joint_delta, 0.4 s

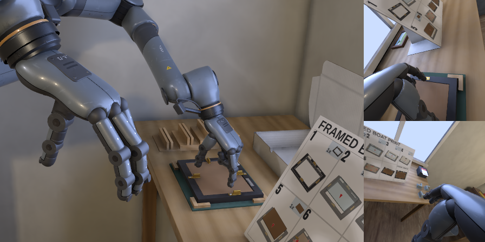R joints 37 92 -22 113 -100 70 -145, 528 -275 341, 0 0 -100, 100 0 0, 96, tips 17 -13 122, 29 106 123, 6 107 125, -18 107 121. L joints 28 82 -59 114 51 -42 42, 514 321 61, -17 4 -98, -96 21 18, 58, tips 17 4 124, 28 -96 125, 6 -44 75, -13 -40 66. Torso joints 748. Base. Camera 788 -700 587, -32 88 -35, 93 36 5

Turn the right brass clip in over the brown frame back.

R503498499500499503501500t500500500 L602448458371766531064501t500500500i500500500m500500500r500500501 B500500500
